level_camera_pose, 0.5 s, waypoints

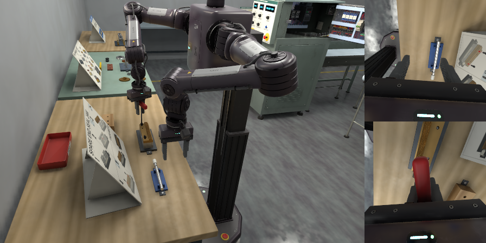R -185 592 1129, 1 100 -1, -79 0 -61, 17. L -2 552 729, 0 100 1, -97 0 -26, 64. Base. Camera 725, 2 49 87, 100 -4 0
R454648532501600499421500439017 L500638432500600501403500474064 B500500500

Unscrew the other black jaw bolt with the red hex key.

R453648532501600500436500423001
